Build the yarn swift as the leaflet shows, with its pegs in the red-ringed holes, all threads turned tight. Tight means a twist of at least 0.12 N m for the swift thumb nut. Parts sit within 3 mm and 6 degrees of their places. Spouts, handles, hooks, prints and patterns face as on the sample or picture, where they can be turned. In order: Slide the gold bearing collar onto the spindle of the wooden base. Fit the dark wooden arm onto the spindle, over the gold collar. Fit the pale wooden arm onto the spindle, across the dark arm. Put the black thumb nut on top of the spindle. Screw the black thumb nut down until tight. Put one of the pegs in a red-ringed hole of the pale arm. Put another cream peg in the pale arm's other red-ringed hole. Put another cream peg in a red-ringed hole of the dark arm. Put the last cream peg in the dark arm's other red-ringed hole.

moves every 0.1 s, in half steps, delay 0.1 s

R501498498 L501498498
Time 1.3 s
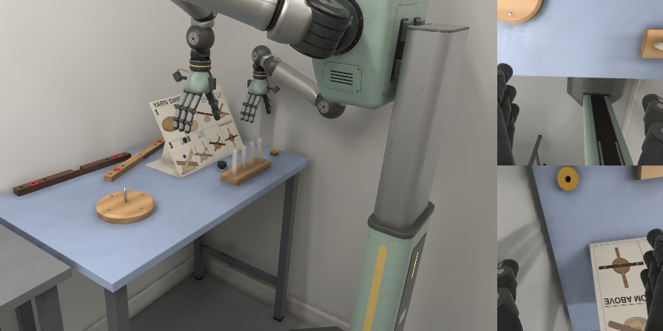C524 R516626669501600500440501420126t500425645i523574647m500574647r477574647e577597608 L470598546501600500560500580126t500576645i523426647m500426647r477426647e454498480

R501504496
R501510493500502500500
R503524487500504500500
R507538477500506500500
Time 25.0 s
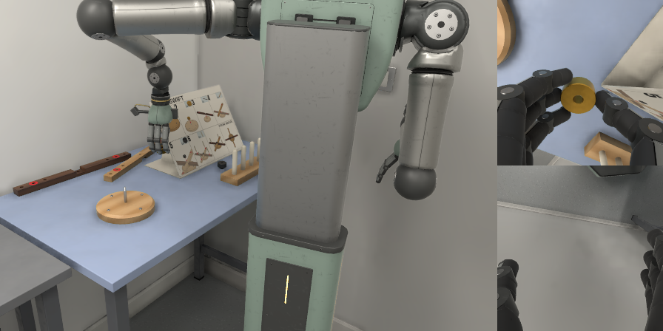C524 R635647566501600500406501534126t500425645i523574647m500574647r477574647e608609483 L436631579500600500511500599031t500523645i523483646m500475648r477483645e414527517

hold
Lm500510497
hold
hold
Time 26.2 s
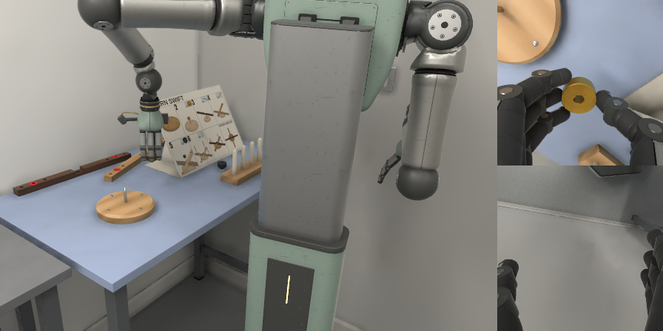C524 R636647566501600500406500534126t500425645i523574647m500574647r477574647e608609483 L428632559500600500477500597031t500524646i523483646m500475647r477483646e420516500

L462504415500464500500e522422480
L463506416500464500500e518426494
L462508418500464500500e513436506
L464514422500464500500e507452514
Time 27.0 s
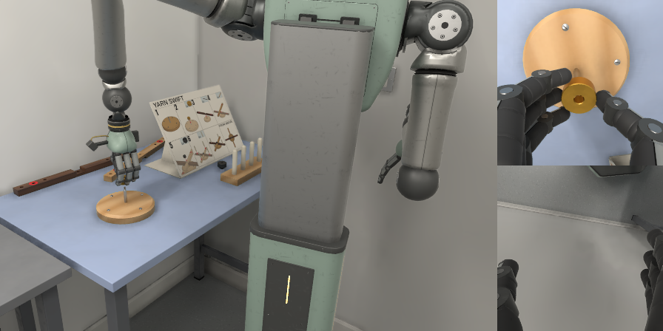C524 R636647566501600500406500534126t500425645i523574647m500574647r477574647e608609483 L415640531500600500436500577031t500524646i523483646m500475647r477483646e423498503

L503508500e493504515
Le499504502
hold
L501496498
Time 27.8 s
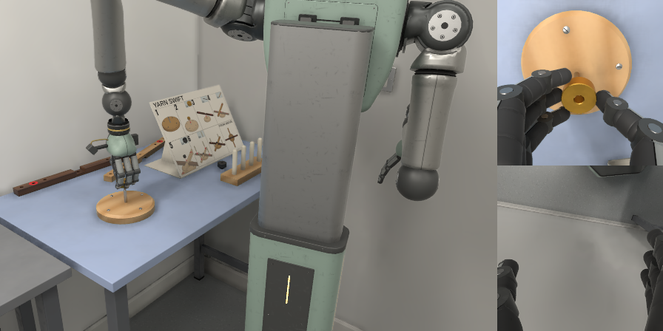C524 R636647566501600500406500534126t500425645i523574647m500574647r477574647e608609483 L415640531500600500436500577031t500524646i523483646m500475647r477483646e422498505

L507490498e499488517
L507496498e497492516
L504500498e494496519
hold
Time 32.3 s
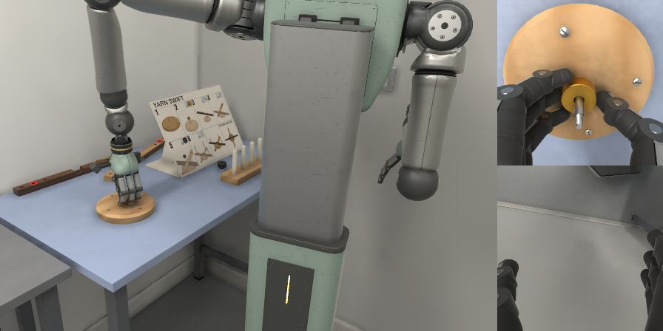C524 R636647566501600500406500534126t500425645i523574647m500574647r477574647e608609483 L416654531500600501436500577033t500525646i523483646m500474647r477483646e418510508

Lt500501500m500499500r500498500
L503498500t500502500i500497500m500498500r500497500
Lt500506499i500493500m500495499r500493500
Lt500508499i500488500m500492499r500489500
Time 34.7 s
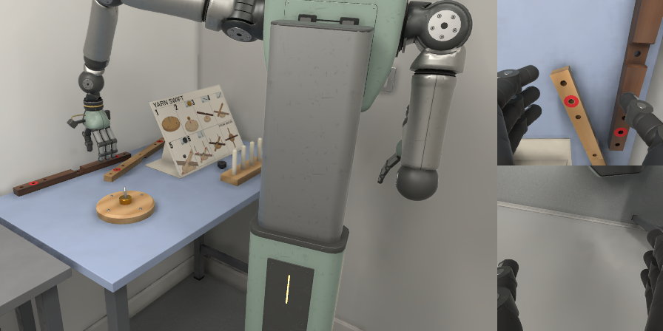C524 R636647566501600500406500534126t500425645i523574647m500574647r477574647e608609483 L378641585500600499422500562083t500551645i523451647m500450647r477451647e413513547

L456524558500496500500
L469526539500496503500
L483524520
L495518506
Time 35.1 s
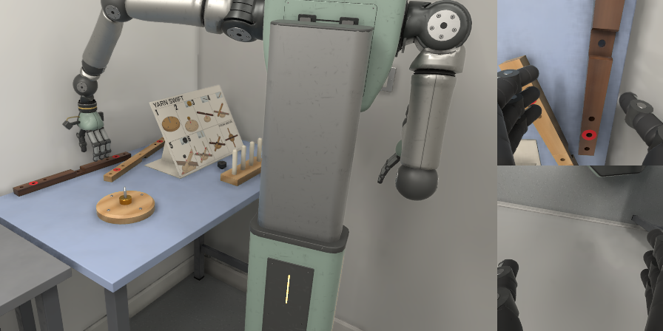C524 R636647567501600500406500534126t500425645i523574647m500574647r477574647e608609483 L370647595500600499420501560083t500551645i523451647m500450647r477451647e415522559

L500508497
hold
hold
L503506497
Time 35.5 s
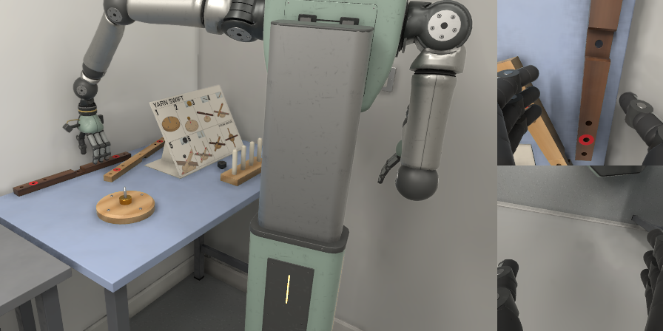C524 R636647566501600500406500534126t500425645i523574647m500574647r477574647e608609483 L370649595500600499420500560083t500551645i523451647m500450647r477451647e415523560

L503516497
L501528496
L498536496503502500500
L500536497
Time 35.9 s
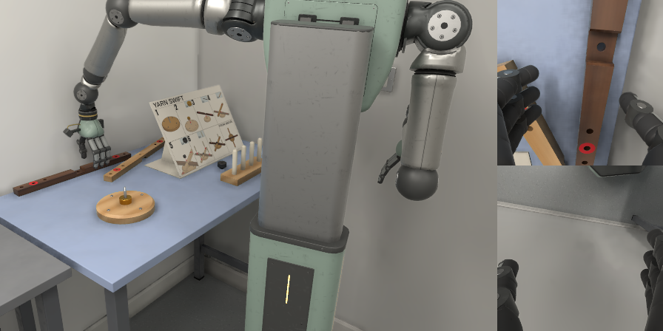C524 R636647566501600500406500534126t500425645i523574647m500574647r477574647e608609483 L370655595500600500420500560083t500551645i523451647m500450647r477451647e416526564

L503532497
L503522497
L501512496t500497500i500501500m500501500r500501500
L500506497t500494500i500504500m500504500r500505500
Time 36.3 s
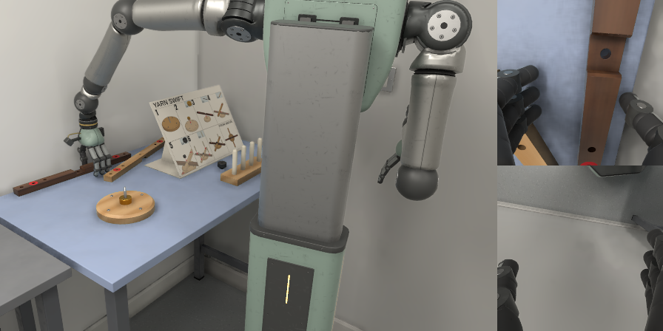C524 R636647567501600500406500534126t500425645i523574647m500574647r477574647e608609483 L370661595500600500420500561082t500550645i523451647m500450647r477451647e418530568

L501504498
L503502497i500504500m500504500r500505500
Li500505500m500504500r500505500
Lm500504500r500505500
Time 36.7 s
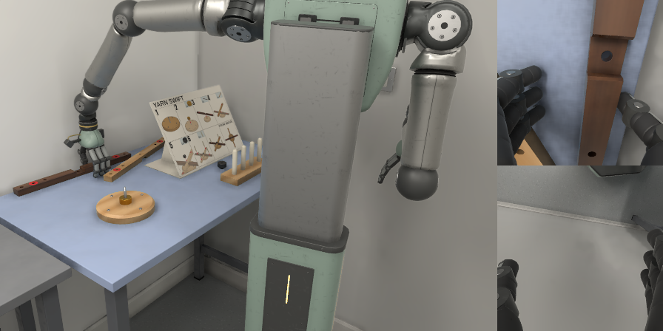C524 R636647566501600500406500534126t500425645i523574647m500574647r477574647e608609483 L370661594500600500420500560074t500546645i523455647m500454647r477456647e418531568

Lt500498500i500505500m500504500r500505500
Li500505500m500505500r500505500
Lt500501500i500505500m500505500r500505500
Lt500501500i500505500m500505500r500505500
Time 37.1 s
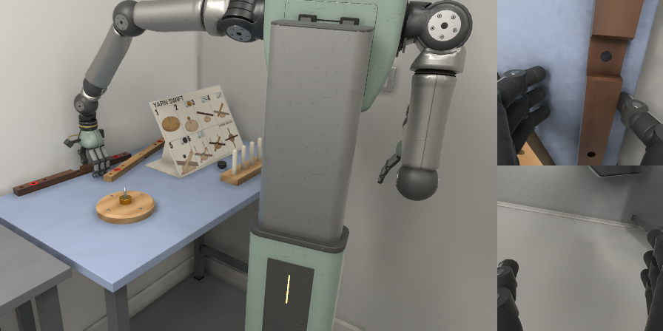C524 R636647566501600500406500534126t500425645i523574647m500574647r477574647e608609483 L370661594500600500420500561069t500545645i523459647m500458647r477462647e418531568

Li500505500m500505500r500505500
Li500505500m500505500r500505500
Li500505500m500505500r500505500
Li500505500m500505500r500505500
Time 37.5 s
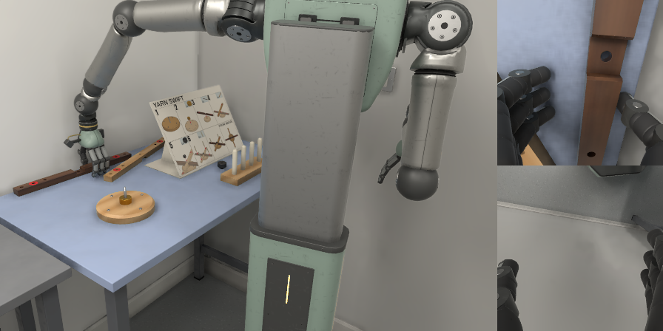C524 R636647566501600500406500534126t500425645i523574647m500574647r477574647e608609483 L370661594500600500420500561065t500546645i523463647m500463647r477467647e418531568

Li500505500m500505500r500505500
Li500505500m500505500r500505500
Li500505500m500505500r500505500
Li500505500m500505500r500505500
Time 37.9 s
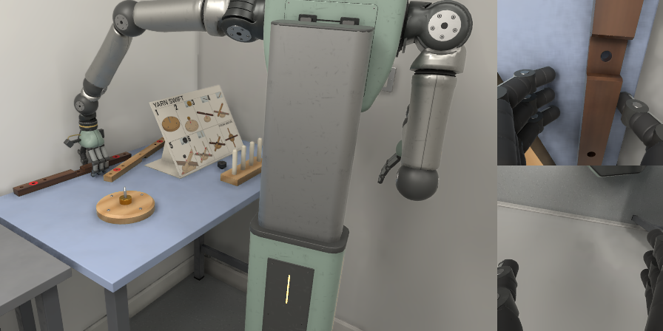C524 R636647566501600500406500534126t500425645i523574647m500574647r477574647e608609483 L370661594500600500420500561061t500546645i523467647m500467647r477472647e418531568

Li500505500m500505500r500505500
Li500505500m500505500r500505500
Li500505500m500505500r500505500
Li500505500m500505500r500505500
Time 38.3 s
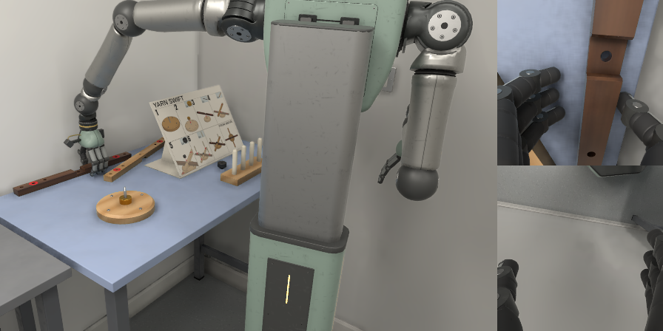C524 R636647566501600500406500534126t500425645i523574647m500574647r477574647e608609483 L370661594500600500420500561056t500546645i523473647m500472647r477479647e418531568

Lt500495500i500486500m500488500r500483500
Lt500498500i500479499m500480499r500478500
Lt500502500i500472499m500474499r500475500
Lt500508499i500474497m500475497r500475498
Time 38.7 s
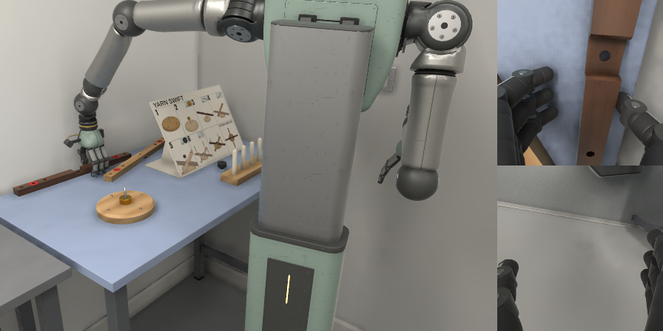C524 R636647567501600500406500534126t500425645i523574647m500574647r477574647e608609483 L370661595500600500420500561065t500544645i523461647m500461647r477466647e418531568

Lt500507500i500491500m500491500r500479498
Li500501501m500500501r500483498
Li500506501m500505501r500498500
Lm500504501r500505501
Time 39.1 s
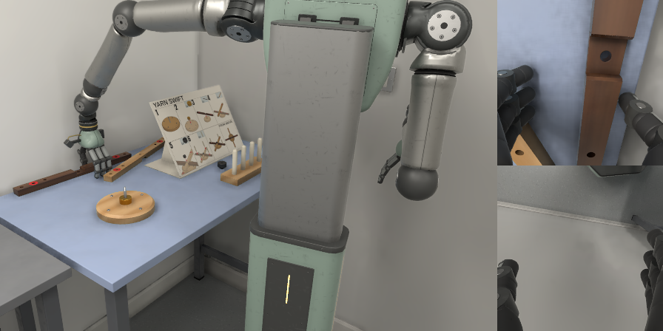C524 R636647566501600500406500534126t500425645i523574647m500574647r477574647e608609483 L370662594500600500420500561085t500550645i523448646m500448646r477443645e418531568

L501494498i500504500m500503500r500508501
L501488498i500502500
L501476498
L503464497
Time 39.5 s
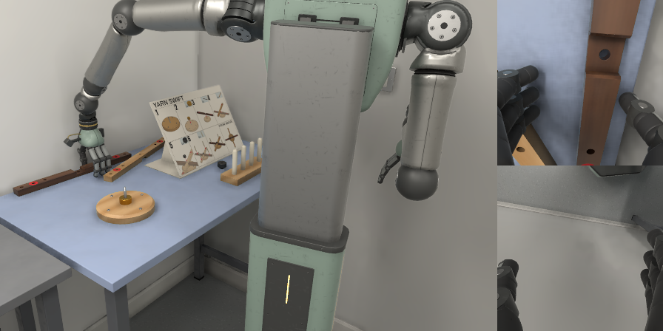C524 R636647567501600500406500534126t500425645i523574647m500574647r477574647e608609483 L370659595500600500421500561083t500551645i523451646m500450646r477450646e417529567

L503456497
L501456498
Re498500499 L501462498e496478489
L501474498
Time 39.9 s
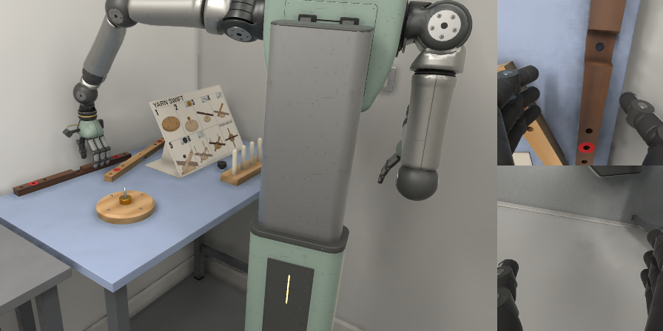C524 R636647566501600500406500534126t500425645i523574647m500574647r477574647e608609483 L370651595500600501420499561083t500551645i523451646m500450646r477450646e415523561

L501484498
hold
hold
hold
L501506496
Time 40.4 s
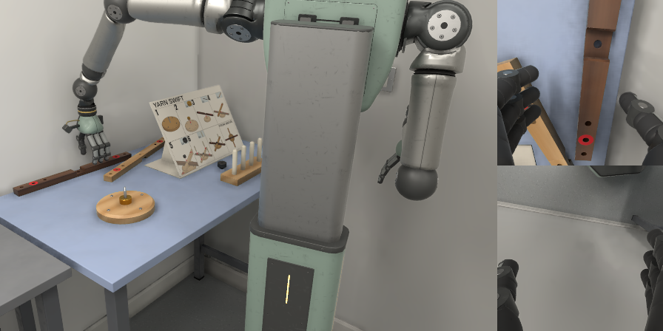C524 R636647566501600500406500534126t500425645i523574647m500574647r477574647e608609483 L370649595500600500421500561083t500551645i523451646m500450646r477450646e415522561

L501514496
L501526496
L503536497
L504538495
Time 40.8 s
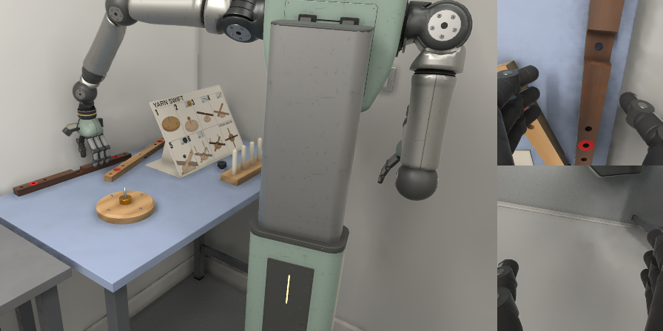C524 R636647566501600500406500534126t500425645i523574647m500574647r477574647e608609483 L370654595500600500420500561083t500551645i523451646m500450646r477450646e416526564

L501532496
L501522496
L501512496i500503500m500502500r500503500
L501506498500500500500t500497499i500506500m500505500r500506500
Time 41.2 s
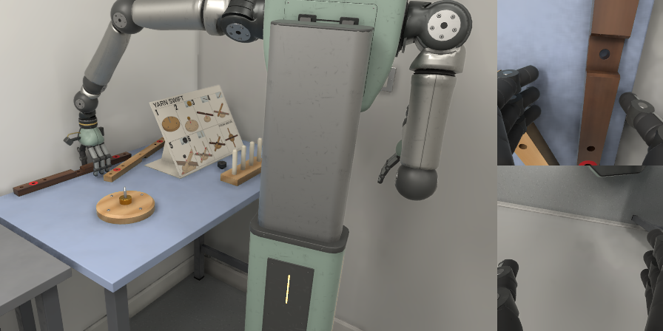C524 R636647567501600500406500534126t500425645i523574647m500574647r477574647e608609483 L370660594500600500420500561083t500551645i523451646m500450646r477450646e418530567

L501504498m500505500
Lt500496500i500506500m500505500r500506500
Lt500497500i500506500m500505500r500506500
Lt500497500m500505500r500505500
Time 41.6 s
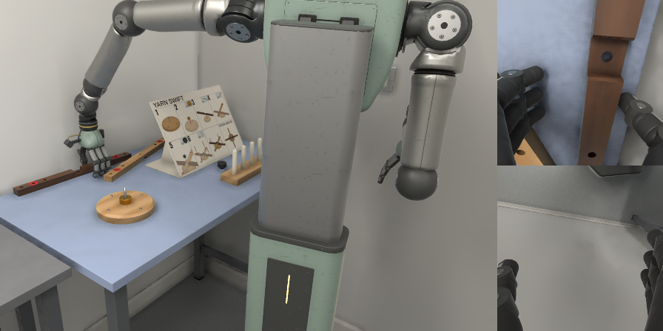C524 R636647567501600500406500534126t500425645i523574647m500574647r477574647e608609483 L370661594500600500420500561075t500548645i523457646m500455646r477457646e418531568

Lt500497500i500505500m500505500r500505500
Lt500496500i500505500m500505500r500505500
Lt500495500i500505500m500505500r500505500
Lt500495500i500505500m500505500r500505500
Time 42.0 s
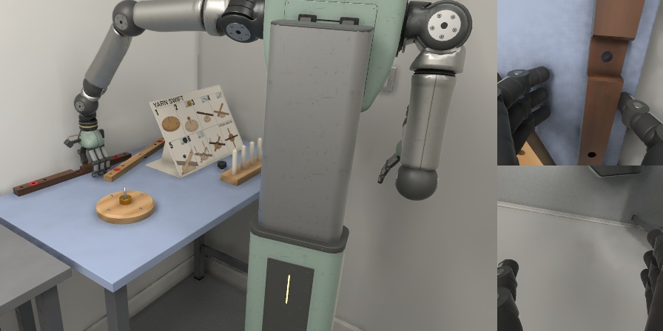C524 R636647566501600500406500534126t500425645i523574647m500574647r477574647e608609483 L370661594500600500420500561066t500545645i523463646m500461646r477463646e418531568

Lt500501500i500505500m500505500r500505500
Lt500502500i500505500m500505500r500505500
Li500505500m500505500r500505500
Li500505500m500505500r500505500
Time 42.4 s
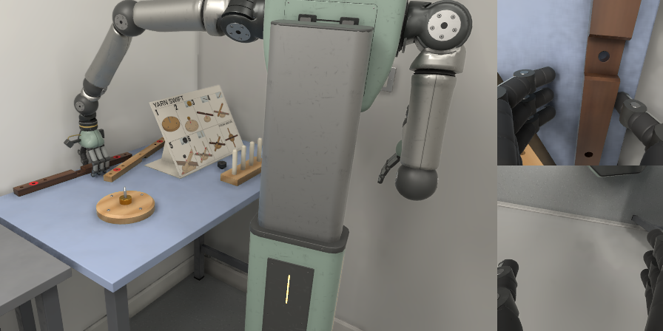C524 R636647566501600500406500534126t500425645i523574647m500574647r477574647e608609483 L370661594500600500420500561060t500544645i523468646m500466646r477468646e418531568

Li500504500m500505500r500504500
Li500504500m500505500r500505500
Li500504500m500505500r500504500
Li500504500m500505500r500504500
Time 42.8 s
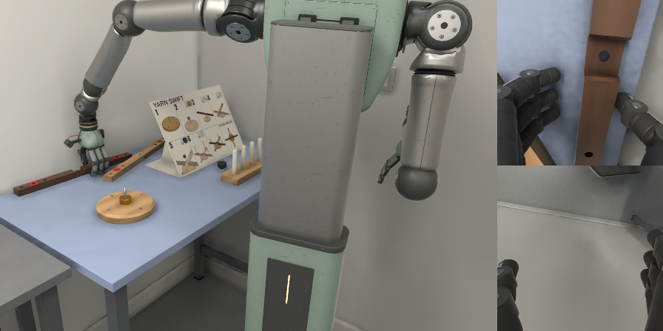C524 R636647566501600500406500534126t500425645i523574647m500574647r477574647e608609483 L370661594500600500420500561055t500545645i523473646m500472646r477473646e418531568

Li500504500m500505500r500504500
Li500504500m500505500r500504500
Li500504500m500505500r500504500
Li500504500m500505500r500504500
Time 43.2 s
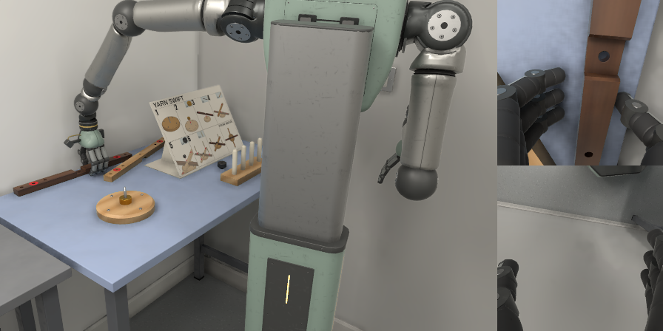C524 R636647566501600500406500534126t500425645i523574647m500574647r477574647e608609483 L370661594500600500420500561050t500545645i523478646m500477646r477478646e418531568

Li500504500m500505500r500504500
Li500504500m500505500r500504500
Li500504500m500505500r500504500
Li500504500m500505500r500504500
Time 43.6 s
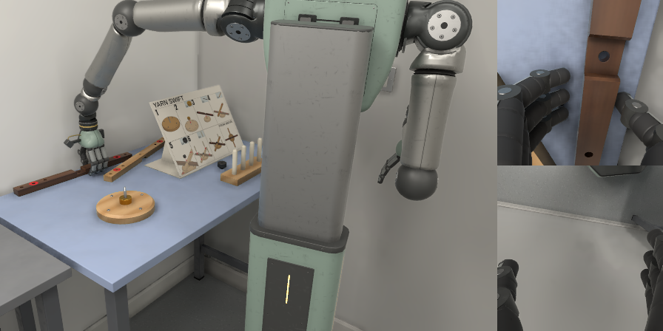C524 R636647566501600500406500534126t500425645i523574647m500574647r477574647e608609483 L370661594500600500420500561045t500545645i523482646m500482646r477482646e418531568

Li500504500m500505500r500504500
Li500504500m500505500r500504500
Li500504500m500505500r500504500
Lt500487501i500487501m500488501r500487501
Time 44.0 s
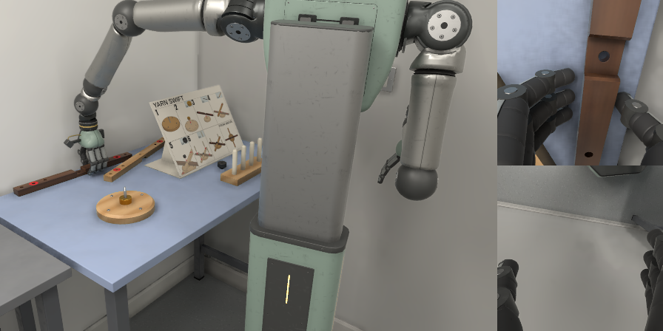C524 R636647566501600500406500534126t500425645i523574647m500574647r477574647e608609483 L370661594500600500420500561039t500545645i523486646m500488646r477486646e418531568

Lt500491500i500479500m500479500r500479500
Lt500496500i500478500m500473500r500478500
L503498497t500504500i500477499m500476499r500480500
Lt500509500i500479499m500473497r500485500
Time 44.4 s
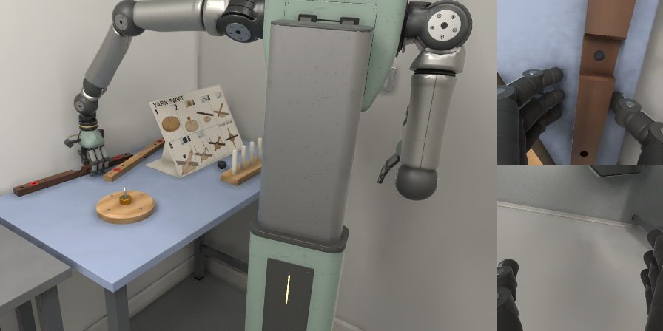C524 R636647566501600500406500534126t500425645i523574647m500574647r477574647e608609483 L370661594500600500420500561051t500538645i523468647m500469647r477468647e418531568

Lt500511500i500483499m500475497r500486500
Lt500510500i500491500m500489500r500486499
Lm500499501r500488499
Li500500501m500505502r500494500
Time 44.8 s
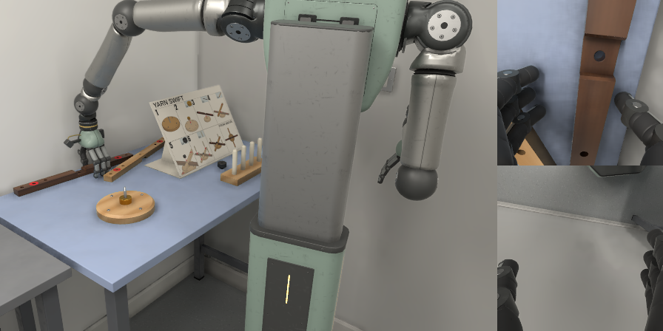C524 R636647566501600500406500534126t500425645i523574647m500574647r477574647e608609483 L370661594500600500420500561084t500547645i523451646m500445645r477454647e418531568

Lr500500501
L500496497r500503500
L501490498r500503500
L501482498
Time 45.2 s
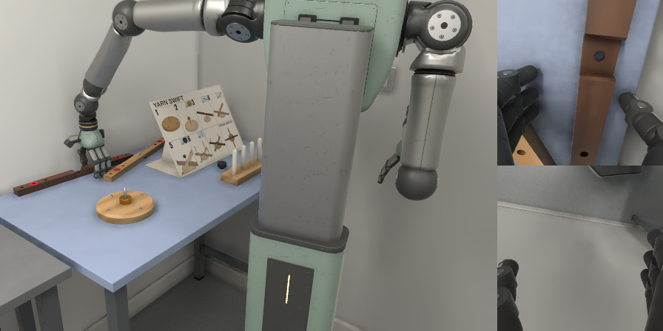C524 R636647566501600500406500534126t500425645i523574647m500574647r477574647e608609483 L370661594500600500420500561083t500550645i523450647m500450647r477449647e418531568

L501470498
L501460498
L503456497
L501456498
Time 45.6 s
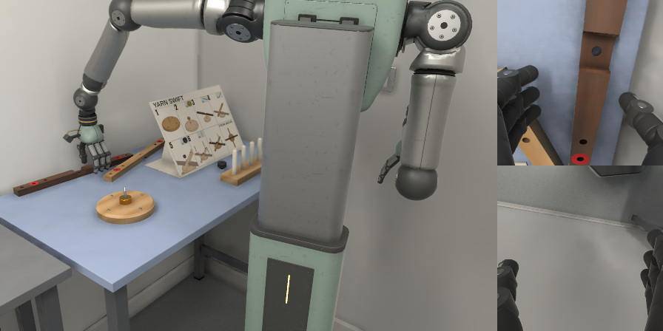C524 R636647567501600500406500534126t500425645i523574647m500574647r477574647e608609483 L370655594500600500420500561083t500550645i523450647m500450647r477450647e416525563

L501466498
L501478498
hold
hold
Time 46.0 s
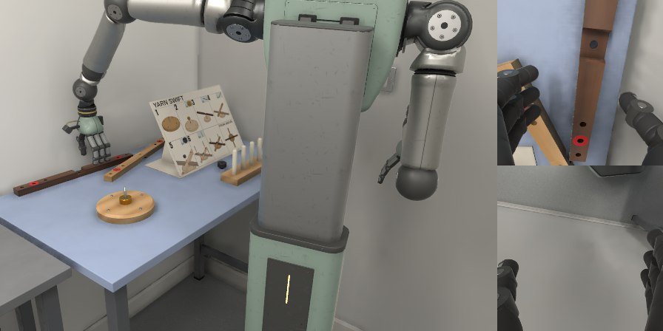C524 R636647566501600500406500534126t500425645i523574647m500574647r477574647e608609483 L370649595500600500421500561083t500550645i523450647m500450647r477450647e415521561

hold
L504504495
L505514494500502500500
L508526491499504502500
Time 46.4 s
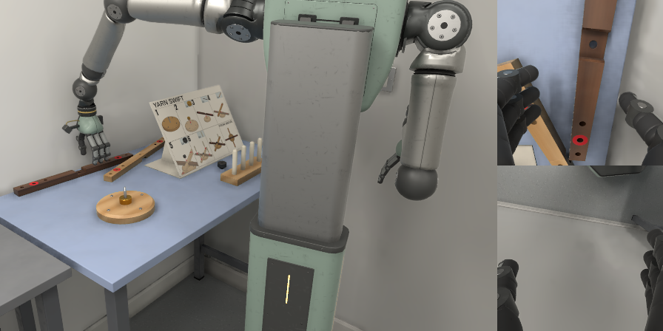C524 R636647566501600500406500534126t500425645i523574647m500574647r477574647e608609483 L370650594500600500421500561083t500550645i523450647m500450647r477450647e415522561

L508536491499504502500
L506538492
L504534495500502500500
L503522497
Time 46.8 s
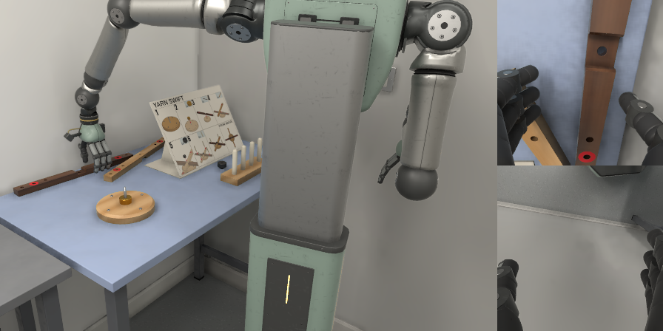C524 R636647567501600500406500534126t500425645i523574647m500574647r477574647e608609483 L372658593500600499422500563083t500550645i523450647m500450647r477450647e417527566

L503512497i500501500m500502500r500502500
L501506496t500496500i500504500m500505500r500505500
L501504498
L501502498i500505500m500505500r500505500
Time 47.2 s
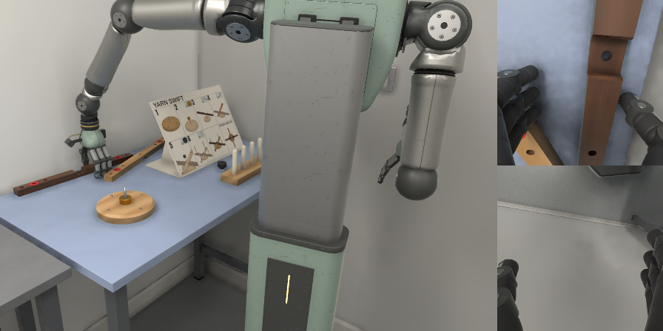C524 R636647566501600500406500534126t500425645i523574647m500574647r477574647e608609483 L372661593500600499422501563079t500549645i523452647m500453647r477453647e417530567

Li500505500m500505500r500505500
Lt500498500i500505500m500505500r500505500
Lt500498500i500505500m500505500r500505500
Lt500497500i500505500m500505500r500505500
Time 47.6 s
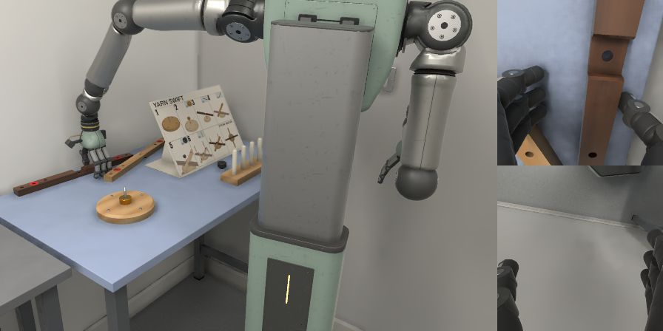C524 R636647566501600500406500534126t500425645i523574647m500574647r477574647e608609483 L372661593500600499422501563071t500547645i523457647m500458647r477458647e418530567

Lt500497500i500505500m500505500r500505500
Lt500496500i500505500m500505500r500505500
Lt500496500i500505500m500505500r500505500
Lt500496500i500505500m500505500r500505500
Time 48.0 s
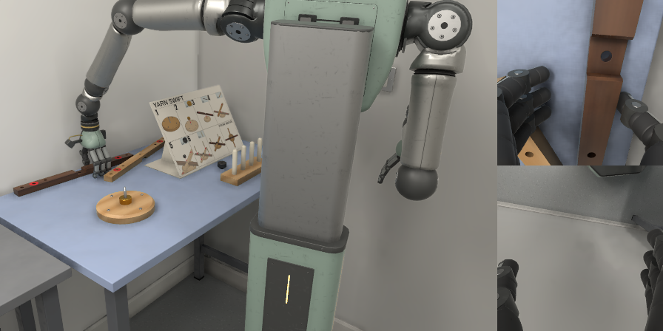C524 R636647566501600500406500534126t500425645i523574647m500574647r477574647e608609483 L372661593500600499422501563064t500545645i523462647m500463647r477462647e418530567

Lt500496500i500505500m500505500r500505500
Lt500495500i500505500m500505500r500505500
Lt500495500i500505500m500505500r500505500
Lt500500499i500505500m500505500r500505500
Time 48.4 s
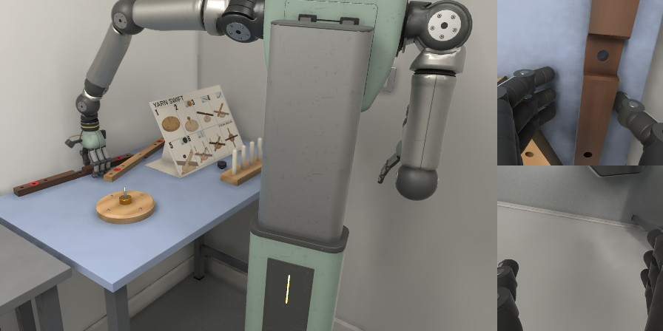C524 R636647566501600500406500534126t500425645i523574647m500574647r477574647e608609483 L372661593500600499422501563054t500540645i523468647m500468647r477468647e418530567

Li500505500m500505500r500505500
Lt500502500i500505500m500505500r500505500
Li500505500m500505500r500505500
Li500506500m500505500r500505500
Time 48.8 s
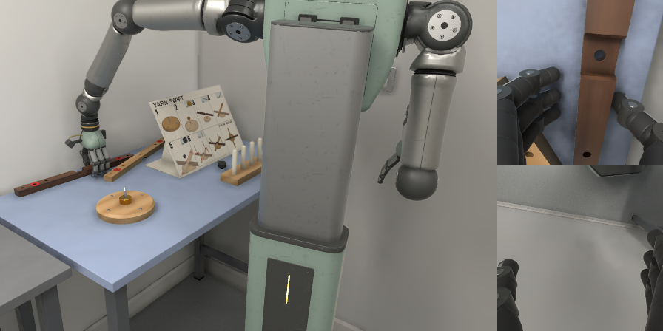C524 R636647566501600500406500534126t500425645i523574647m500574647r477574647e608609483 L372661593500600499422501563049t500540645i523472647m500473647r477473647e418530567

Li500505500m500505500r500505500
Li500505500m500505500r500505500
Lt500496500i500486500m500487500r500486500
Lt500499500i500479499m500481500r500478499
